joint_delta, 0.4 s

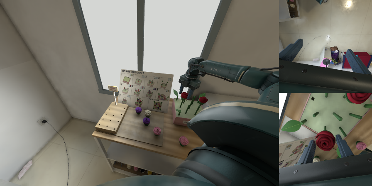R joints 70 95 -75 88 -88 84 86, 342 -590 199, 0 0 -100, -100 4 0, 52. L joints 121 88 -89 133 115 -112 79, 268 337 359, 0 -1 -100, -48 88 -1, 110. Torso joints 414. Base. Head -36 37. Camera 100 -51 596, 65 -46 -60, -58 -81 0

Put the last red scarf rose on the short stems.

R482496484496502465499490 B500500500
